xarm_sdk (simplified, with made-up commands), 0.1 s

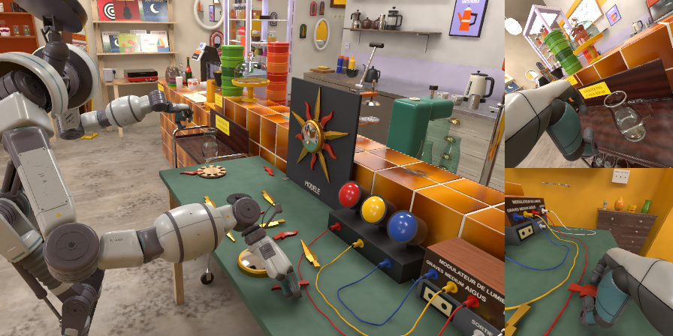R 806 -484 1, 45 -1 -89, 11 -99 7, 18, tips 24 31 133, 25 85 135, 9 54 93. L 475 715 148, 23 28 -93, -52 -78 -36, 18, tips 24 -31 133, 25 -85 135, 9 -54 93. Base. Camera 572 -1304 707, 12 92 -38, 99 -12 2
right.set_servo_cartesian([806.5, -484.4, 1.2, 175.8, -26.7, 8.3])
right.set_gripper_position(127)
right.move_thumb(24.2, 31.4, 132.9)
right.move_index(25.4, 85.1, 134.9)
right.move_middle(8.7, 54.1, 93.3)
left.set_servo_cartesian([475.0, 715.0, 147.9, -158.6, -1.8, -34.4])
left.set_gripper_position(127)
left.move_thumb(24.0, -31.4, 133.3)
left.move_index(25.3, -85.2, 135.1)
left.move_middle(8.8, -53.9, 92.8)
base.move(0.0, 0.0, 0.0)

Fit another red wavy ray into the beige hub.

right.set_servo_cartesian([805.8, -484.4, -3.1, 175.9, -26.5, 8.3])
right.move_thumb(24.0, 31.4, 133.2)
right.move_index(25.4, 84.7, 134.9)
right.move_middle(8.7, 54.1, 92.8)
left.set_servo_cartesian([474.8, 715.1, 147.6, -158.6, -1.8, -34.4])
left.set_gripper_position(128)
left.move_thumb(24.1, -31.5, 133.3)
left.move_index(25.1, -84.9, 135.2)
left.move_middle(8.8, -54.1, 92.2)
